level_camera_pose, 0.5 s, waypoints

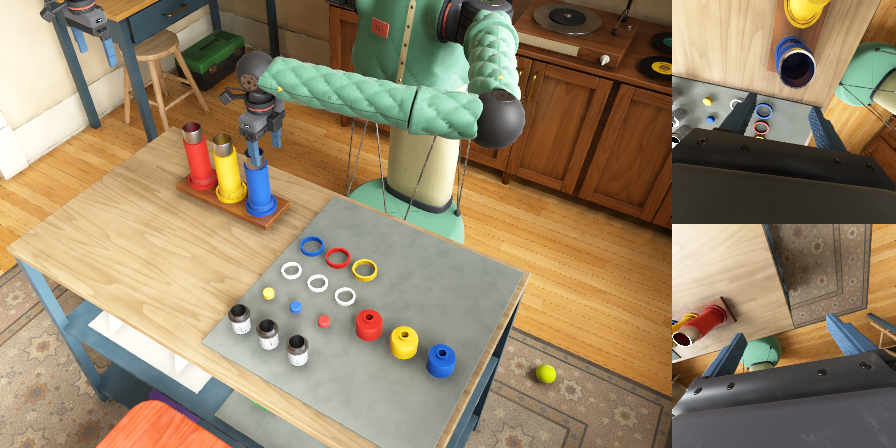R -622 752 1376, 0 100 0, -80 0 60, 110. L -173 853 1095, 0 100 0, 52 0 85, 72. Base. Camera 1080, -1 71 71, 100 1 0
R344688594500600500420500560110 L457713524500600500552500585072 B500500500

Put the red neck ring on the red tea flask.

L487739497500600500553500585073
